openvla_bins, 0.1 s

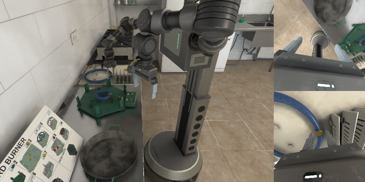R -248 -172 1623, 1 84 55, 100 0 -1, 38. L 31 -6 754, 1 84 55, -62 -42 66, 110. Base. Camera 790, -1 -84 -54

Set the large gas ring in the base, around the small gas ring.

128 133 131 128 128 128 88 128 128 128 128 128 128 255 128 128 128
